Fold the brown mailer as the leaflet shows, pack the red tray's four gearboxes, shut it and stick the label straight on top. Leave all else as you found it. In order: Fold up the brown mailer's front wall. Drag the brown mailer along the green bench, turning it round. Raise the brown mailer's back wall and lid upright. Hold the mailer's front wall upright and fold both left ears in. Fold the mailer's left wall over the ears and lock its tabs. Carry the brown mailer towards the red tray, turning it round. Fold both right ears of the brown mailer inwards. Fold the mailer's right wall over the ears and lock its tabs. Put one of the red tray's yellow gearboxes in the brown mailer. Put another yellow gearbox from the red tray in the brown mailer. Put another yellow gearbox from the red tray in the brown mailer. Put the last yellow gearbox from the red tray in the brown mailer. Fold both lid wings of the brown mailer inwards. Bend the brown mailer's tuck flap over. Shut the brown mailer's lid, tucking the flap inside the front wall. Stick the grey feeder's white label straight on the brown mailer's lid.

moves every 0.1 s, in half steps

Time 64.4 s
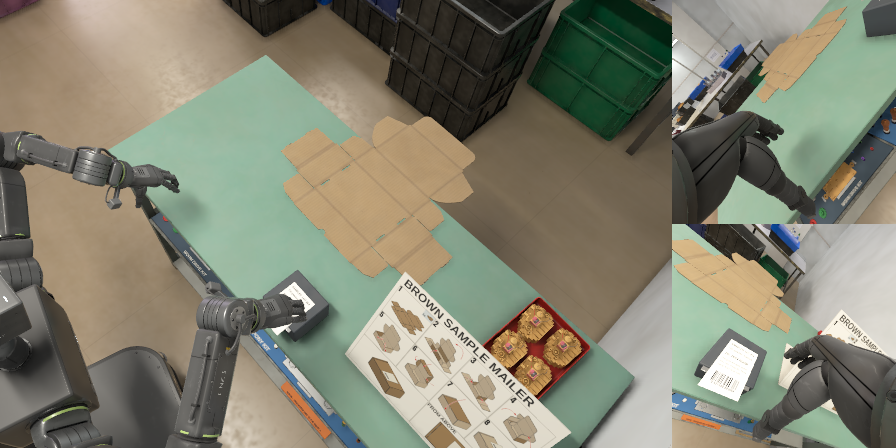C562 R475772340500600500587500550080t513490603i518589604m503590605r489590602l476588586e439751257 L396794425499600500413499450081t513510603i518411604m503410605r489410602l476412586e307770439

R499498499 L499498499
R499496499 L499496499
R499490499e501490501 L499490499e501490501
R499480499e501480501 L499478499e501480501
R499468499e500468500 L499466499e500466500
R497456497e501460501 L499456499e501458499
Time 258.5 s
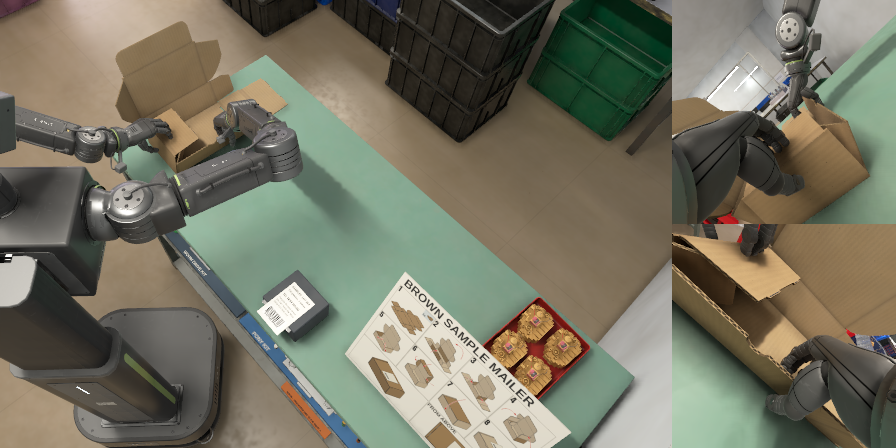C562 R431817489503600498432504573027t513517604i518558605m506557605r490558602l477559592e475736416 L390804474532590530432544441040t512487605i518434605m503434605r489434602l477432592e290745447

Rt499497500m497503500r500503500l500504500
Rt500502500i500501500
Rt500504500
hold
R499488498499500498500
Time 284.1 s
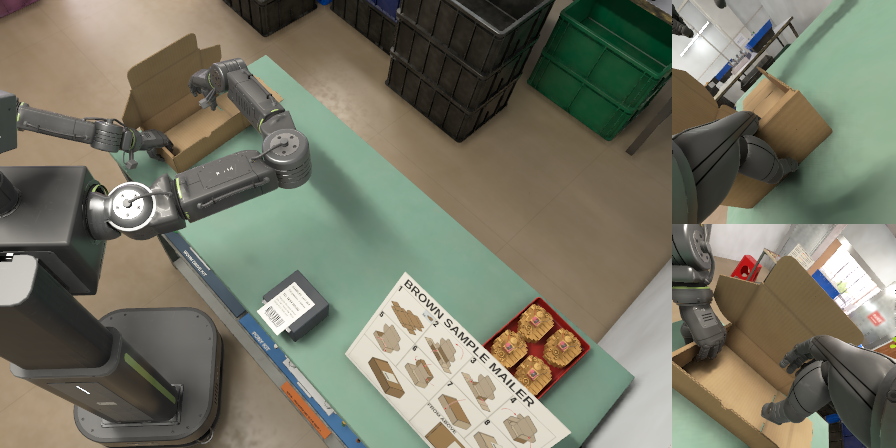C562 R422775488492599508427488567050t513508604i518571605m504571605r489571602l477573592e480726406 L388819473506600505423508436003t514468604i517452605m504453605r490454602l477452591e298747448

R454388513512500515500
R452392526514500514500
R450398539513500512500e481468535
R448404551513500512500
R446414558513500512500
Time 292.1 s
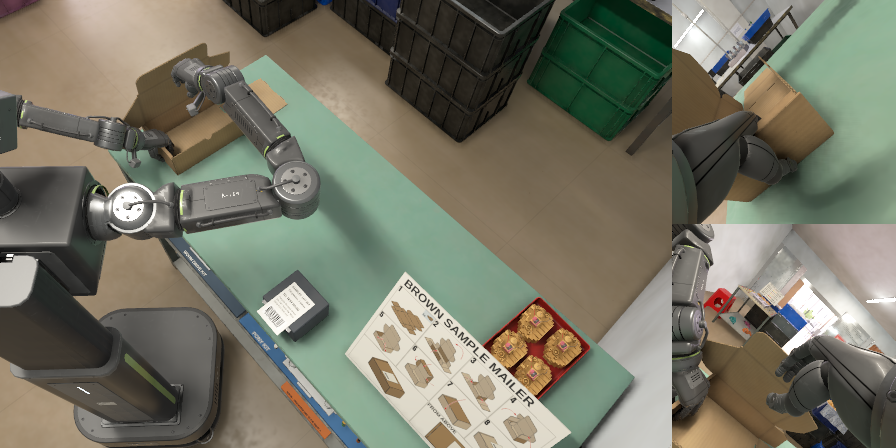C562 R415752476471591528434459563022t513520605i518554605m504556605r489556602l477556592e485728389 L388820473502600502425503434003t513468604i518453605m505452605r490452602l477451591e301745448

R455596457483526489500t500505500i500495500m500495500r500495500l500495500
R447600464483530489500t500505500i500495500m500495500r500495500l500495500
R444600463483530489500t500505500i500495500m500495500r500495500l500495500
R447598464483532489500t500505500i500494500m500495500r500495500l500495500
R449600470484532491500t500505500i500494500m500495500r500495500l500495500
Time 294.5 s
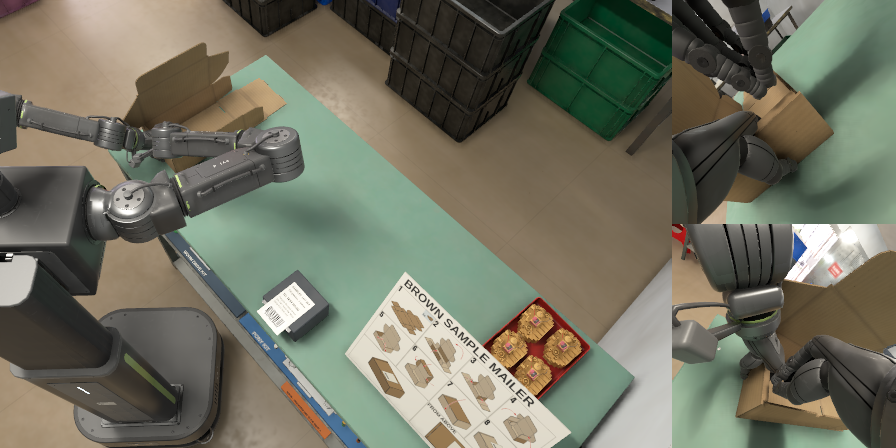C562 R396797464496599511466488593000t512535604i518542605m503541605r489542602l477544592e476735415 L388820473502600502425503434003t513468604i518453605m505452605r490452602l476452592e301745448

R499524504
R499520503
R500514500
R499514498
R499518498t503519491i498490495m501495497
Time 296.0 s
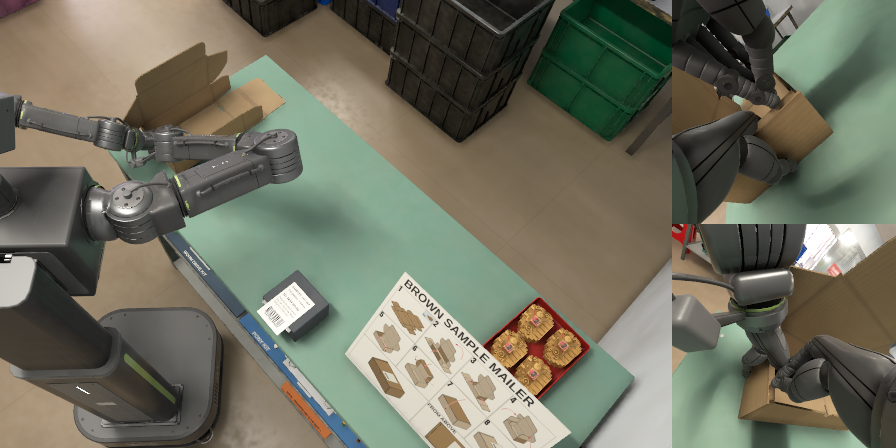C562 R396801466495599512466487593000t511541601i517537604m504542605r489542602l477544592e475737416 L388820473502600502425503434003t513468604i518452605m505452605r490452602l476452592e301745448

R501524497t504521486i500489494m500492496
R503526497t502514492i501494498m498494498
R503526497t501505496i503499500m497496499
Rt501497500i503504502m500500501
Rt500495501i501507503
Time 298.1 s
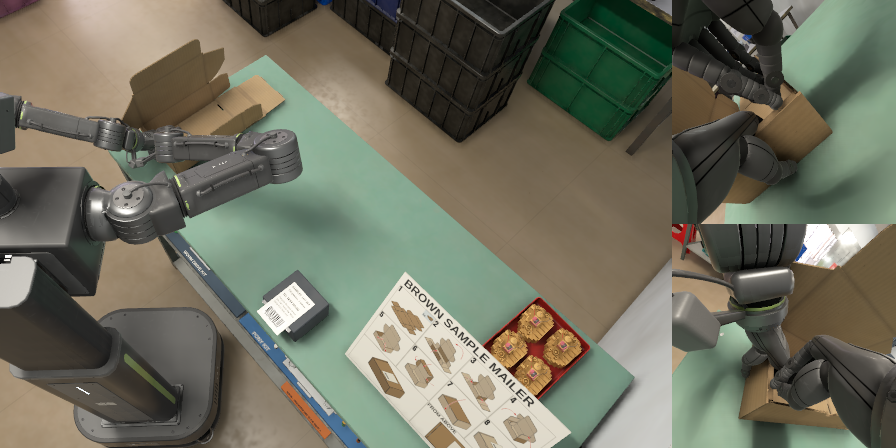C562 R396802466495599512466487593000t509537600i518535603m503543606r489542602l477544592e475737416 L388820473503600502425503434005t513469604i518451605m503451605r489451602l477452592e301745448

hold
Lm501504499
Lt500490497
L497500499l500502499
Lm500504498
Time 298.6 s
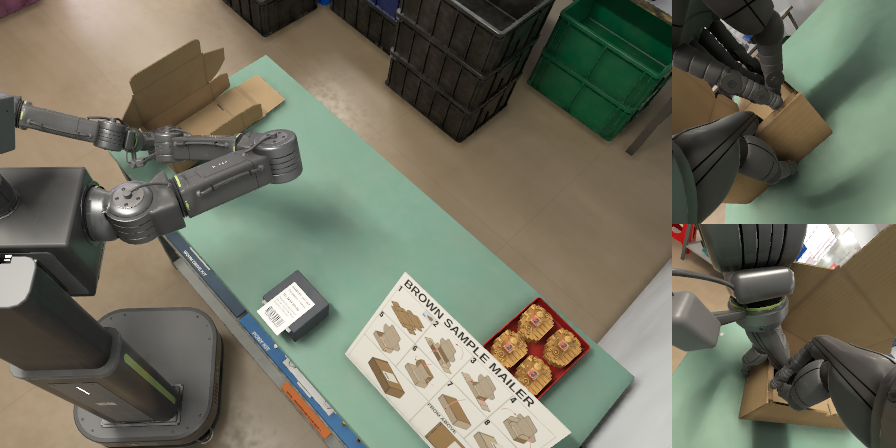C562 R396802466495599512466487593000t509537600i518535603m503543606r489542602l477544592e475737416 L388820473503600502425503434005t513469604i517451605m504451606r489452602l476452592e301745448

hold
Rm501498499
hold
hold
R502494495 Lt501480492i500512495m501507496r501503499
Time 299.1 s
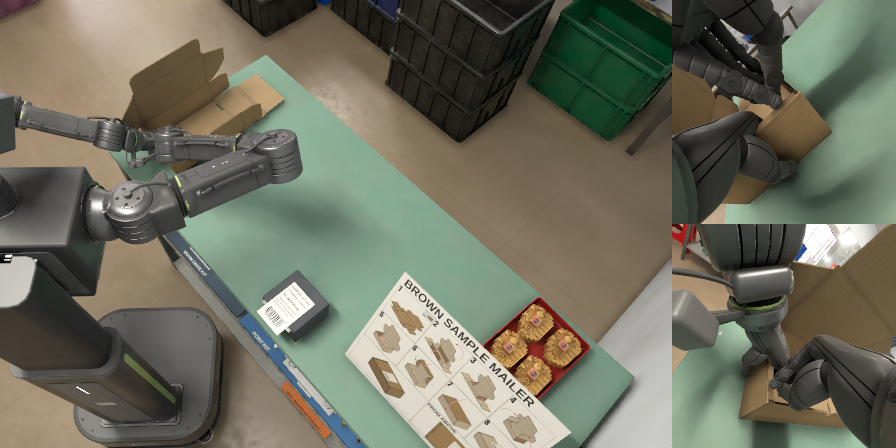C562 R396802466495599512466487593000t509537600i518535603m503543606r489542602l477544592e475737416 L388820472503600502425503434005t513469604i517451605m503451605r489451602l476453592e301745448

R504464499 Lt504467481i499520490m501511494r501505498l501502500
R511434517502494499500i503506502e514460484 Lt506460473i499524487m501514493r501506498l501503499
R515412535504488501500i501502500e514452480 Lt506460472m500513493
R517408551505484502500i499500500m500498499 Lt505461473i498524487l501503499
R515414565506484504500
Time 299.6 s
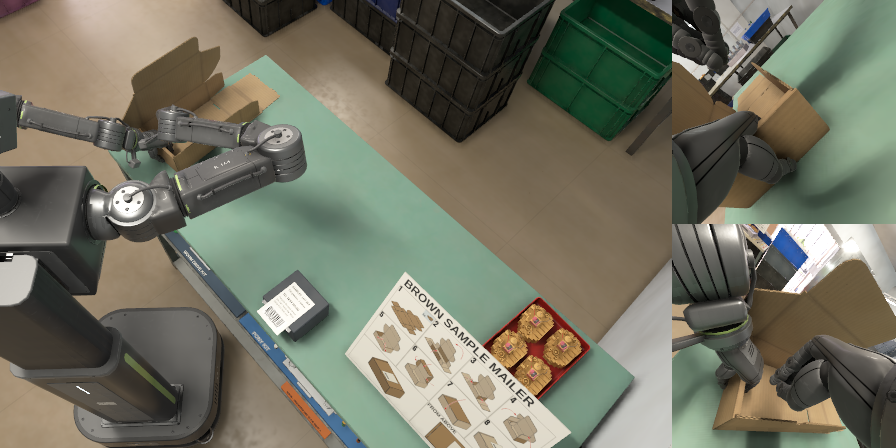C562 R399787472494599513460486590000t510536600i520540605m503542606r489542602l477544592e477731413 L388820473502600502425503434003t513467604i517451605m502452605r490453602l476454592e301745448

R508432580506482504500i499501500 Li499525486
R500450594508482504500i499500500
R492468601508482504500
R484478604508484504500e463478556
R476484604508484504500
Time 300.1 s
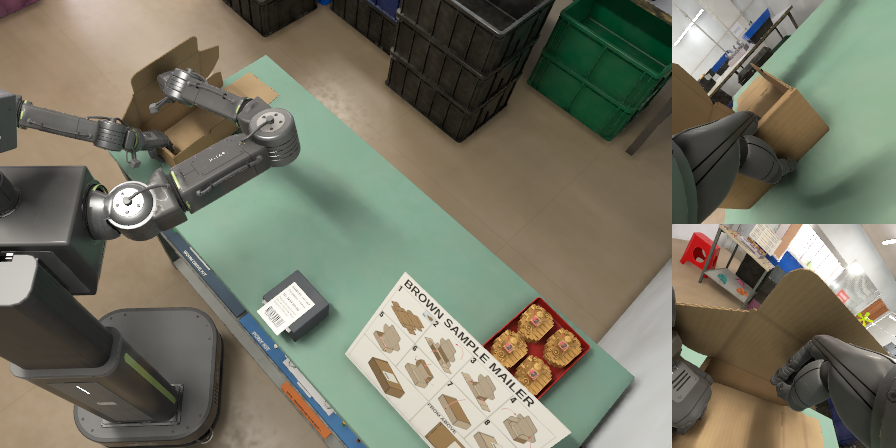C562 R399779491489598515450481584000t509536600i519540605m503542606r489542602l477544592e474725419 L388820473502600502425503434003t513467604i517451605m501452605r490453602l476454592e301745448

R469486603508484504500
R460492600508482504500i499499499
R457496586508484504500
R495496540507488502500
R543494489t499501500 L499498496
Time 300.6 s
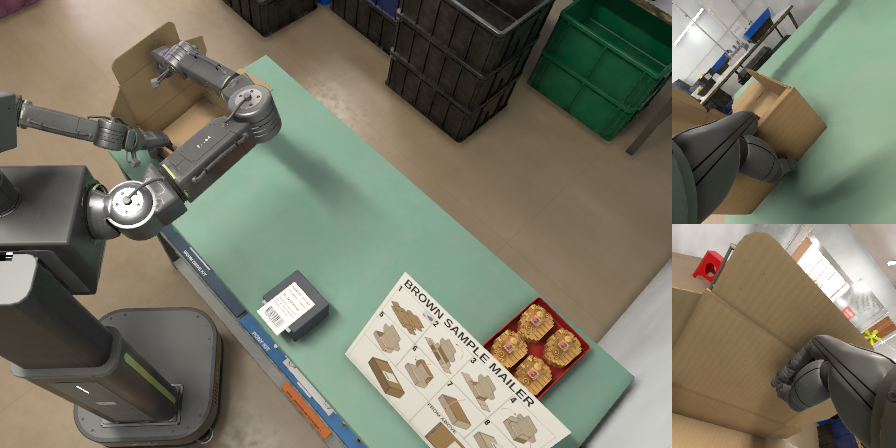C562 R393777510485597518440476576000t509536601i518538604m503542605r489542602l477544592e463723431 L387820473503600501425503434002t514467604i517451605m501453605r490454601l477456591e301745448

R582492451 L499484496e503484503
R593490439500500500500 L497470497
R582474456499496498500 L480464499500506500500t503462474i499526486m503513493r500503499
R563458479497490497500 L458468502500512500500
R545454494497488497500 L439474507500518500500
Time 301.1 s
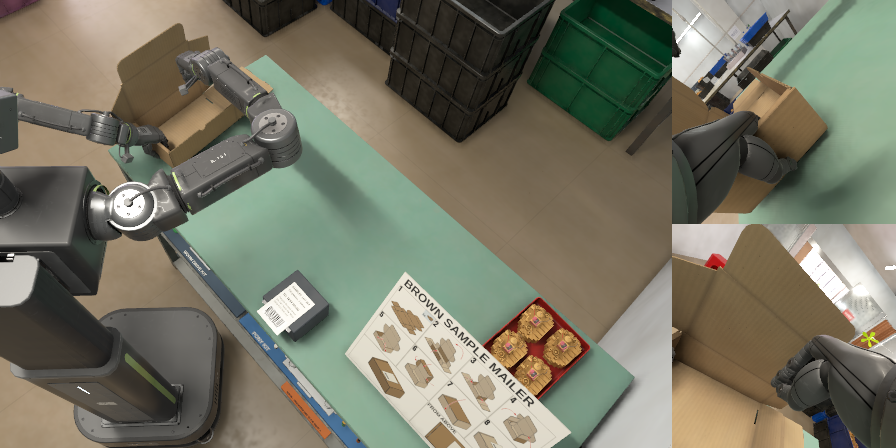C562 R411771502485597519437476574000t509536601i518538604m503542606r489542602l477544592e474724417 L384815473502600501422503437003t513467604i517451605m502453605r490454602l477456591e298740449

R535466496497488497500 L429476509502520499500
R529478492499490496500 L422476509502522499500
R524482489499492496500t499500500m500499500r500501500 L420474508500522500500
R516484486499492496500t499489503i502513504m499510503r499512503l497510502 L414476510500524500500e451424488
R511486483t499467504i503532505m499526504r499532504l495527501 L410476511500526500500e461422486
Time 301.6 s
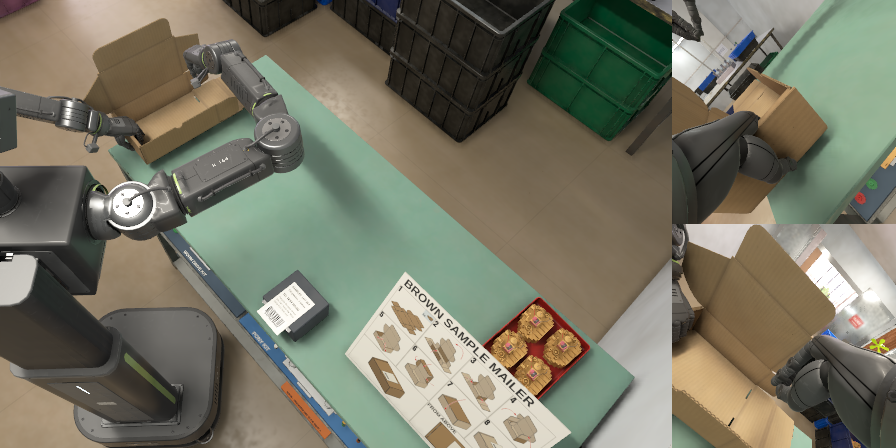C562 R416767501486598516432478570000t508534602i518540605m503544607r489545603l476546592e476724414 L369810475503600501414503449003t513467604i517451605m502453605r490454602l477456591e284729447

R506488481497496497500t500457501i503547500m500542500r500541501l500539495e504492492 L407476513500528500500e460428483
R500490477t502464498i499535498m501533498r501530498l502529494 L407474514500526500500e445462477
R497492474497496497500t503480497i497522496r502515497l502515495 L409476518502526499500
R494500472m500510497r501509497l502507497 L409482518502528499500
R492508471497496497500l501505497 L407490514500530500500t502462474i499526485m502513492l499500500
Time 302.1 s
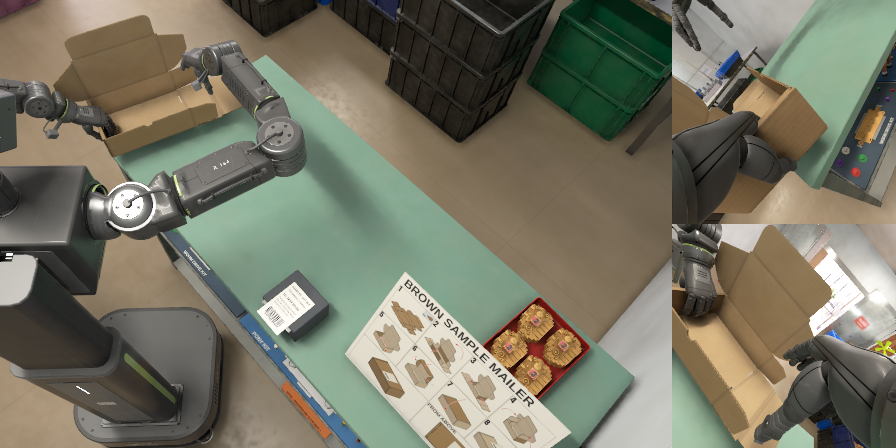C562 R417765496487598514430481568080t510489603i518587605m503586606r489586603l475585587e478723411 L349806479502600501405503468003t513467604i517451605m502453605r490454602l477456591e270723442

R489514470t501500500 L407496514500530500500
R488518468497496497500l500502499 L412498515500528500500
R491520469497496499500 L417500517500528500500
R494522470497494499500t501500500 L421500516500526500500e470532475
R495524474497494499500 L425500516500526500500e478520480
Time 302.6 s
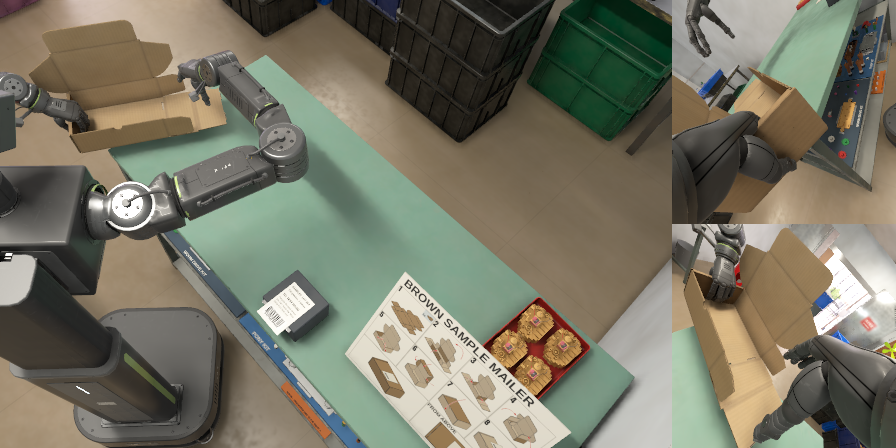C562 R415770490488599512427483566080t512489603i518588605m503590605r489590602l476588586e479725408 L329805482503600499401503490003t513467604i517451605m502453605r490454602l476455591e257735433

R498526477497492499500 L431498514502524499500e484518485
R502528482497490497500 L436498512502522499500e491514493
R509528488497488497500 L443498512500520500500
R512528493497488499500 L450500509500518500500
R510520498498490501500 L469500507
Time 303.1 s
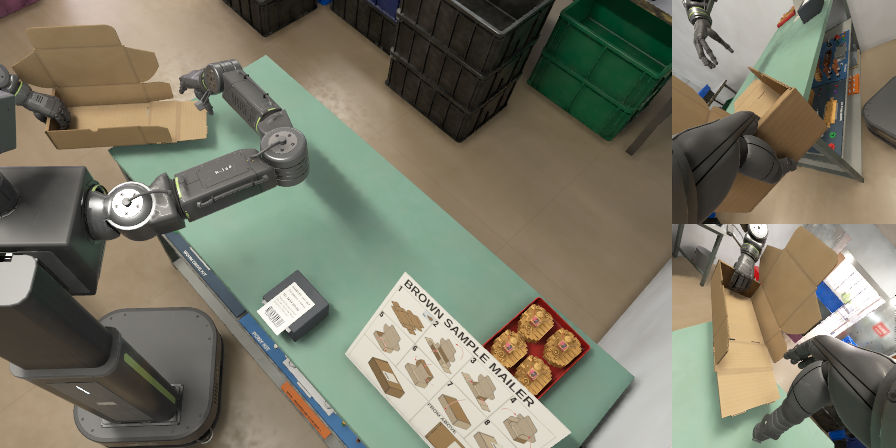C562 R417776487489599509422486561080t512489603i518588605m503590605r489590602l476588586e480727408 L316805485503600499400503506003t513467604i517451605m502453605r490454602l476455591e254738431

hold
L496498499
hold
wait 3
L499498496
hold
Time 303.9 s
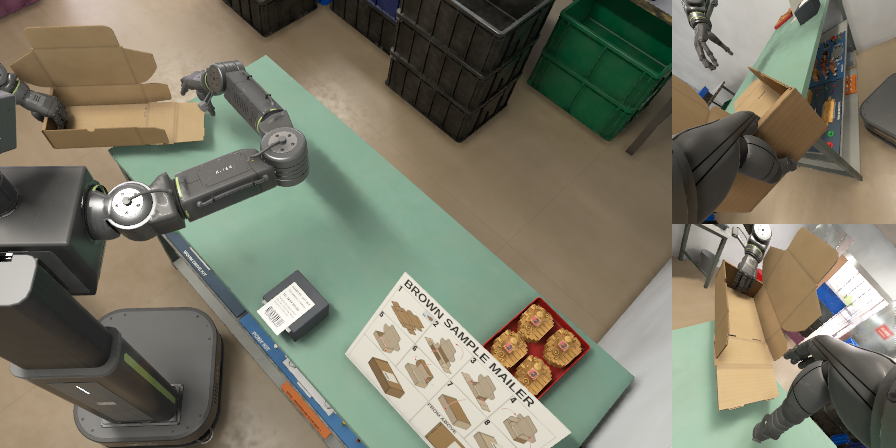C562 R417777487488599508421485560080t512489603i518588605m503590605r489590602l476588586e480727408 L315805486503600499400503507003t513467604i517451605m502453605r490454602l476455591e254738431

Lt501462475m502514492l500502500
hold
hold
Lm501513493l500499500
hold
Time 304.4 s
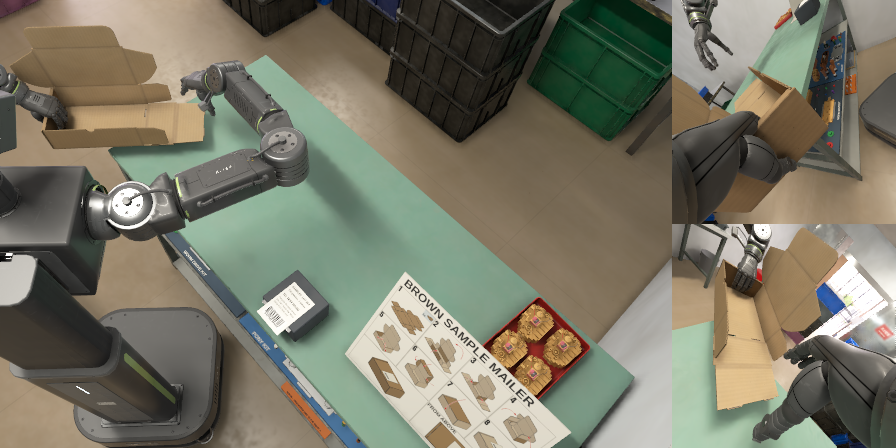C562 R417777487488599509421485560080t512489603i518588605m503590605r489590602l476588586e480727408 L315805486503600499400503507003t513467604i517451605m505453605r490454602l476456592e254738431

Lm499511494l501500500
Li498525486m497509495l501502499
hold
Lm500512493
hold
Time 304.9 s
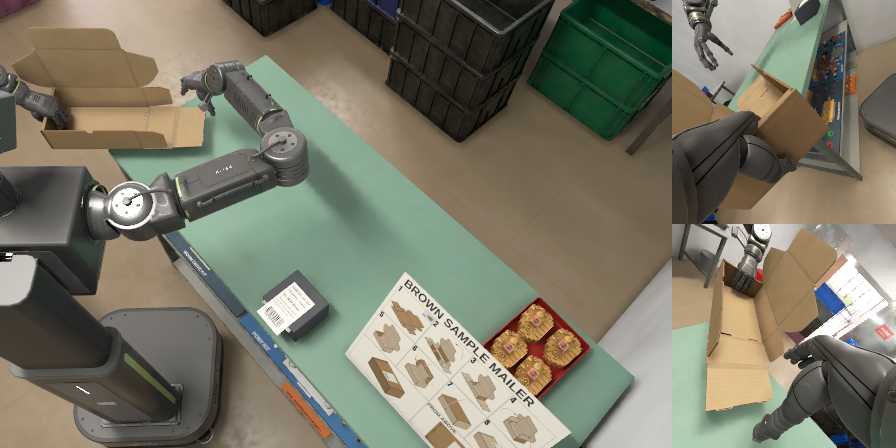C562 R417777487488599509421485560080t512489603i518588605m503590605r489590602l476588586e480727408 L315805486503600499400503507003t513467604i518452605m505452605r489453602l476455591e254738431

hold
hold
Lm498511494l501503499
hold
hold
Lm501513493l502502500
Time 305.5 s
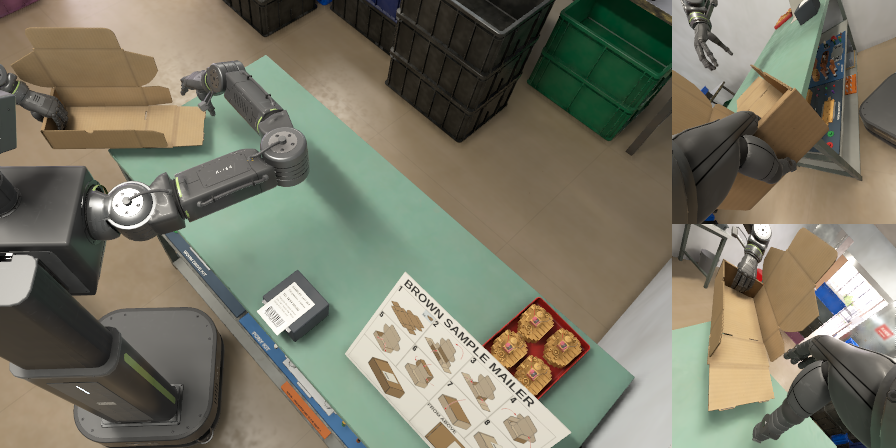C562 R417777487488599509421485560080t512489603i518588605m503590605r489590602l476588586e480727408 L315805486503600499400503507003t512467604i518452605m503453605r489454602l476455591e254738431

hold
hold
Lm497510495
hold
hold
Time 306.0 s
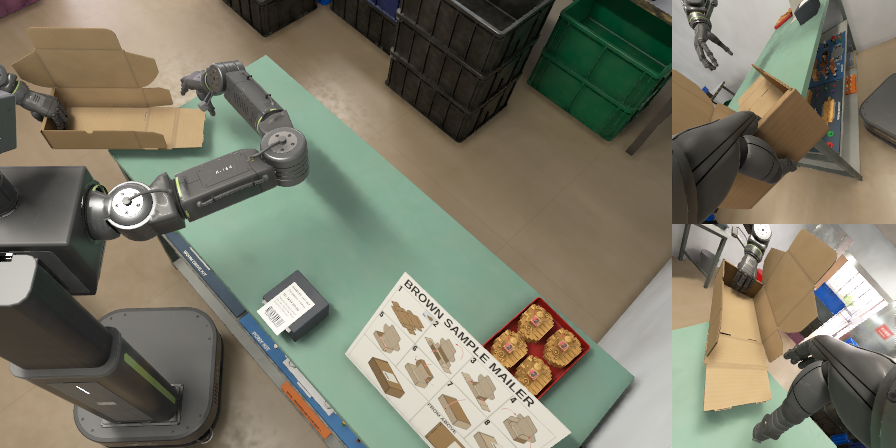C562 R417777487488599509421485560080t512489603i518588605m503590605r489590602l476588586e480727408 L315805486503600499400503507003t513468604i518452605m504452605r490453602l477455592e254738431

Lm500512494
hold
hold
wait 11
Lt503462475l502503499
hold
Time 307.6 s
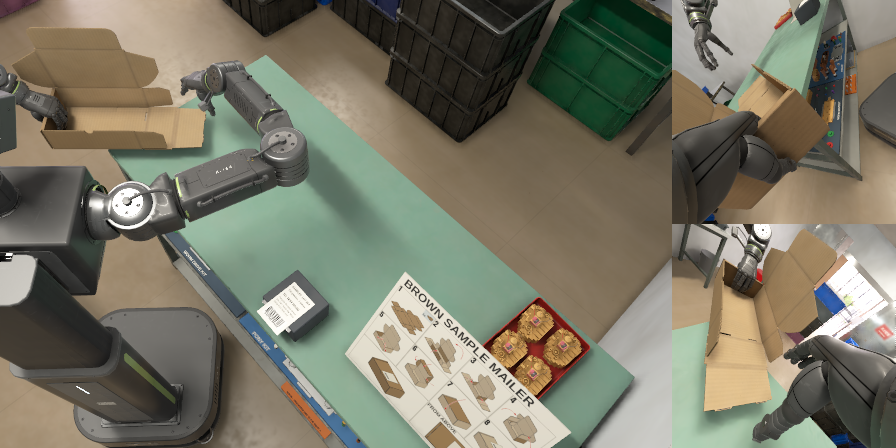C562 R417777487488599509421485560080t512489603i518588605m503590605r489590602l476588586e480727408 L315805486503600499400503507003t513468604i518452605m506452605r489454602l477455592e254738431

hold
E502500
E518497
E548491
E580484
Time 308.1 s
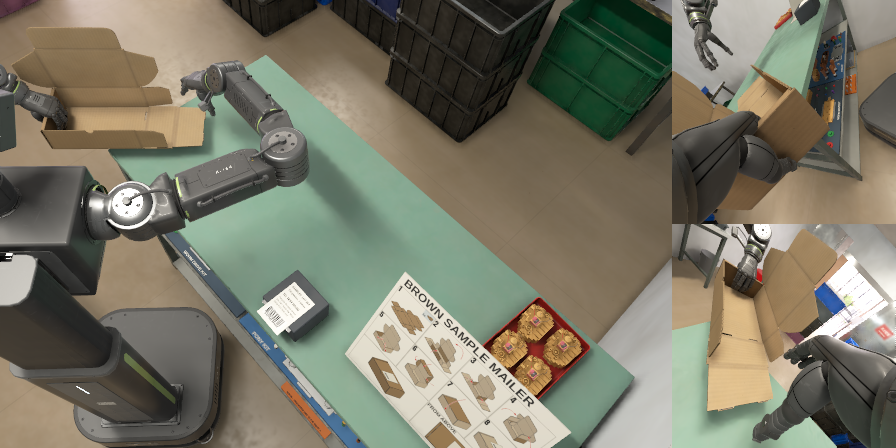C562 R417777487488599509421485560080t512489603i518588605m503590605r489590602l476588586e480727408 L315805486503600499400503507003t513468604i518452605m506453605r490454602l477455592e254738431

E600480
R499498496 E598480
E575485
hold
hold
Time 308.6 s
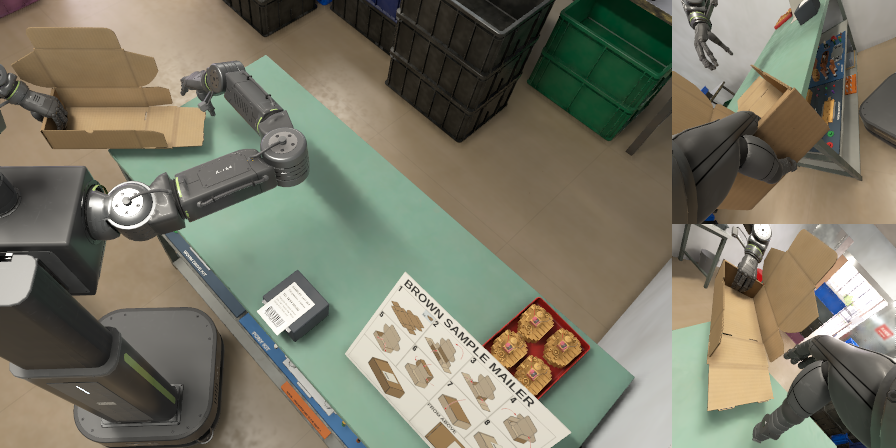C562 R417777487488599509421485560080t512489603i518588605m503590605r489590602l476588586e480727408 L315805486503600499400503507003t513468604i518452605m506453605r490454602l477455592e254738431

hold
hold
hold
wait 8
B501503495
B503508486
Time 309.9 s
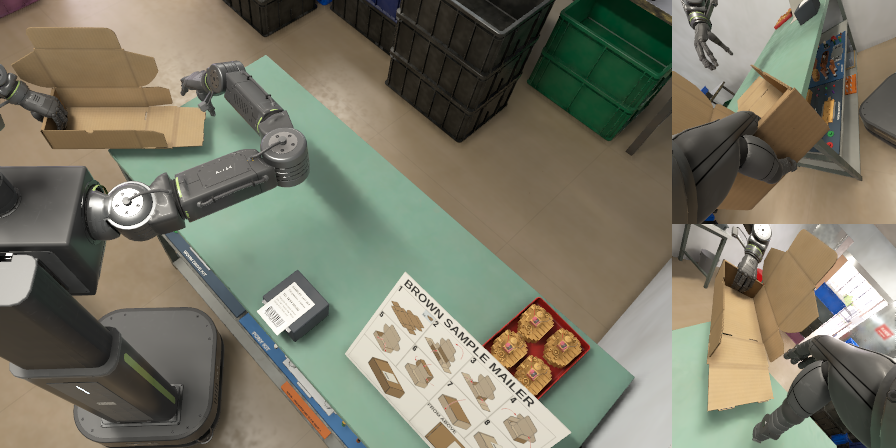C562 R418777487488599509421485560080t512489603i518588605m503590605r489590602l476588586e480727407 L316805486503600499400503508003t513468604i518452605m506453605r490454602l477455592e254738431

L498498498m498512493r501504498l502503498 B505514474
B507519463
B509525453
B512530444
Lm502510495r500503499 B514535435
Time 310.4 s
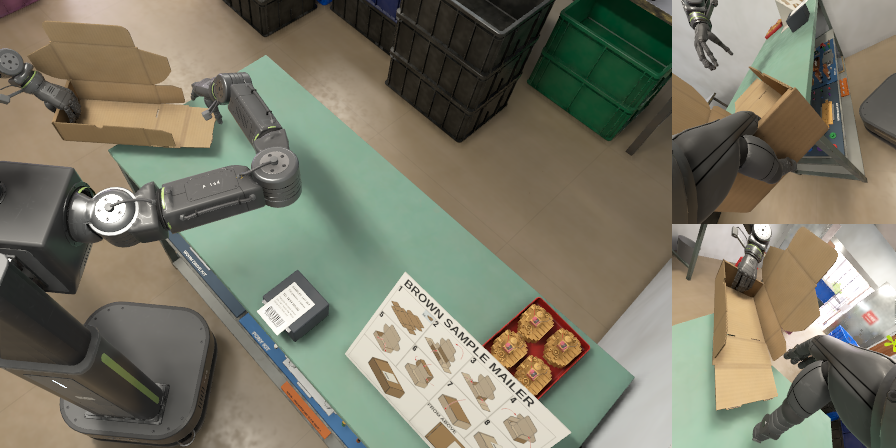C562 R424777481489599510431485570080t512489603i518588605m503590605r489590602l476588586e475727394 L323805494503600499402503521003t513468604i518452605m501453604r490454601l477456591e255738449

B515538428
B516541423
B518542419
B518543417
B518544417
